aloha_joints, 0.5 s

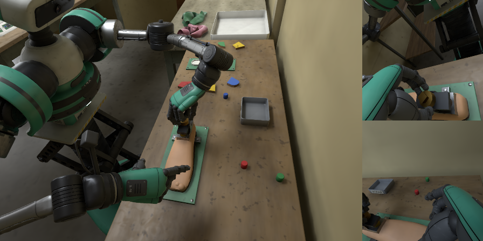R joints -2 65 19 121 -83 54 -144, 470 -246 154, 2 77 -64, 100 -2 0, 72, tips 15 -12 123, 15 106 124, 6 43 75, -10 40 67, -21 39 59. L joints 94 7 -77 59 119 -103 -96, 476 -44 119, -1 -4 -100, 89 46 -3, 28, tips 15 -26 124, 24 -71 126, 6 -68 126, -10 -40 66, -21 -39 60. Torso joints 222. Base. Camera 626 -513 595, -23 68 -70, 97 22 -11
[1.641, 0.131, -1.348, 1.025, 2.074, -1.792, -1.672, 0.30, 0.015, -0.026, 0.124, 0.024, -0.071, 0.126, 0.006, -0.068, 0.126, -0.010, -0.040, 0.066, -0.021, -0.039, 0.060, -0.033, 1.142, 0.338, 2.109, -1.453, 0.941, -2.512, 0.75, 0.015, -0.012, 0.123, 0.015, 0.106, 0.124, 0.006, 0.043, 0.075, -0.010, 0.040, 0.067, -0.021, 0.039, 0.059, 0.222, 0.000, 0.000, 0.000]

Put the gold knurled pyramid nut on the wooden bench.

[1.627, 0.235, -1.343, 1.171, 2.073, -1.637, -1.436, 0.11, 0.016, -0.034, 0.123, 0.023, -0.064, 0.125, 0.006, -0.064, 0.124, -0.010, -0.040, 0.064, -0.021, -0.039, 0.058, -0.032, 1.142, 0.335, 2.110, -1.455, 0.939, -2.511, 0.75, 0.015, -0.012, 0.123, 0.015, 0.106, 0.124, 0.006, 0.043, 0.075, -0.010, 0.040, 0.066, -0.021, 0.039, 0.059, 0.222, 0.000, 0.000, 0.000]
